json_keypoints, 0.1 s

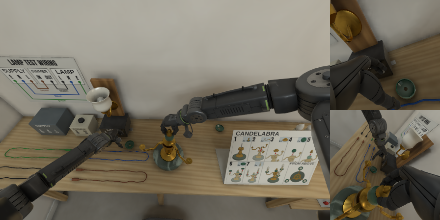R 470 2 1044, -2 -3 -100, 34 94 -3, 19, tips 11 25 104, 20 56 105, 5 55 105, -8 34 52, -17 33 47. L 514 268 881, 8 -30 -95, -96 -27 1, 70, tips 12 2 105, 20 -80 105, 5 -80 106, -8 -34 55, -18 -32 50. Base. Head 3 49. Camera 133 6 1584, 66 3 -75, 5 -100 0
{"right": {"points": [473.0, 4.7, 1164.3, 463.9, -16.6, 1045.0, 476.8, 19.7, 1043.7], "thumb": [10.9, 24.5, 104.0], "index": [20.3, 56.3, 105.2], "middle": [4.8, 54.9, 104.7], "ring": [-8.1, 33.6, 52.2], "little": [-17.2, 32.8, 47.2]}, "left": {"points": [504.8, 303.9, 994.8, 471.0, 255.6, 881.1, 557.1, 280.1, 880.4], "thumb": [12.3, 1.9, 104.7], "index": [20.2, -80.1, 105.4], "middle": [5.1, -80.3, 105.7], "ring": [-8.4, -33.9, 55.2], "little": [-18.2, -32.4, 50.1]}, "base": [0.0, 0.0, 0.000], "head": [0.051, 0.850]}

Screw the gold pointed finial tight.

{"right": {"points": [471.1, 3.8, 1165.3, 459.0, -5.1, 1045.7, 476.1, 11.2, 1045.0], "thumb": [14.7, 44.7, 97.0], "index": [18.7, 43.7, 101.2], "middle": [4.7, 44.4, 100.6], "ring": [-8.2, 33.6, 51.2], "little": [-16.9, 32.8, 46.4]}, "left": {"points": [505.1, 303.8, 994.6, 471.5, 255.7, 880.8, 557.4, 280.1, 880.1], "thumb": [12.4, 1.9, 104.7], "index": [20.2, -80.2, 105.4], "middle": [5.1, -80.4, 105.7], "ring": [-8.4, -33.9, 54.5], "little": [-17.9, -32.5, 49.4]}, "head": [0.049, 0.849]}
